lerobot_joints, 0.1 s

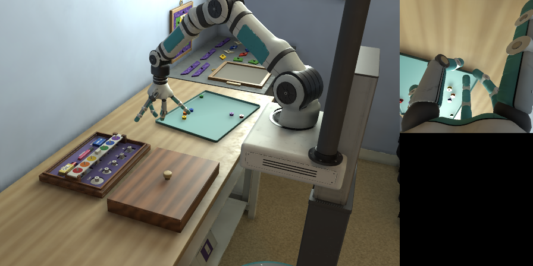R joints 23 52 81 1 46 22, 635 -241 80, 0 1 -100, 71 -71 -1, 28, tips 0 -22 147, 113 -37 129, 13 18 147, -13 18 147, -113 -37 129. Torso joints 733. Base. Camera -75 1198 866, 30 -83 -48, -93 -36 4
{"j1.pos": 23.0, "j2.pos": 52.5, "j3.pos": 81.3, "j4.pos": 0.7, "j5.pos": 46.3, "j6.pos": 21.7, "grip.pos": 18, "thumb_x.pos": 0.0, "thumb_y.pos": -22.0, "thumb_z.pos": 146.8, "index_x.pos": 112.8, "index_y.pos": -36.7, "index_z.pos": 129.2, "middle_x.pos": 12.9, "middle_y.pos": 17.7, "middle_z.pos": 146.5, "ring_x.pos": -13.2, "ring_y.pos": 17.8, "ring_z.pos": 146.5, "little_x.pos": -112.6, "little_y.pos": -36.6, "little_z.pos": 129.3, "t1.pos": 732.7, "forward.pos": 0.0, "left.pos": 0.0, "turn_left.pos": 0.0}

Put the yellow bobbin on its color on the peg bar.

{"j1.pos": 28.4, "j2.pos": 55.1, "j3.pos": 78.1, "j4.pos": 0.1, "j5.pos": 47.2, "j6.pos": 25.2, "grip.pos": 18, "thumb_x.pos": 0.0, "thumb_y.pos": -22.5, "thumb_z.pos": 146.8, "index_x.pos": 113.3, "index_y.pos": -36.3, "index_z.pos": 128.8, "middle_x.pos": 13.1, "middle_y.pos": 17.8, "middle_z.pos": 146.5, "ring_x.pos": -13.3, "ring_y.pos": 17.8, "ring_z.pos": 146.5, "little_x.pos": -112.4, "little_y.pos": -35.9, "little_z.pos": 129.9, "t1.pos": 732.7, "forward.pos": 0.0, "left.pos": 0.0, "turn_left.pos": 0.0}
